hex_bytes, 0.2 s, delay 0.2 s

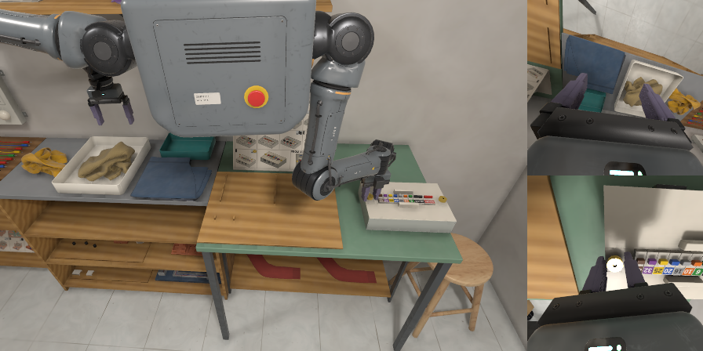R 379 848 877, 0 100 0, 99 0 15, 33. L -522 549 966, 0 100 0, -100 0 -2, 94. Base. Camera 926, -2 64 77, 100 3 0

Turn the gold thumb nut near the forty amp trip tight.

8037FB7FB7F88052FDA5E800800800800800800000800800800
